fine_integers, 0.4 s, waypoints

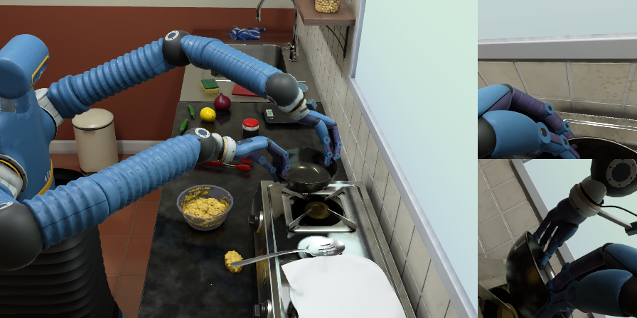R 807 -233 243, 62 -4 -78, 72 43 55, 0, tips 15 34 144, 23 48 143, 7 48 142, -10 53 137. L 954 -164 242, 20 -48 -86, -82 -56 11, 0, tips 14 -33 144, 23 -47 142, 7 -48 142, -11 -45 138. Camera 678 -1351 989, 2 85 -53, 100 -2 2
80655,-23315,24310,13607,21209,4333,0,1461,3428,14386,2292,4753,14311,665,4823,14213,-1020,5254,13739,95437,-16365,24228,24345,-12432,5874,0,1448,-3337,14380,2335,-4681,14248,669,-4765,14211,-1142,-4534,13788

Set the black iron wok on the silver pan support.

84928,-28081,22897,12903,21760,4621,0,1723,6387,13910,1797,2828,13345,569,3822,13675,-1007,4814,13533,99025,-19818,23024,24872,-11474,6142,0,1666,-6191,13966,1904,-3096,13348,586,-3910,13746,-1013,-3664,13300
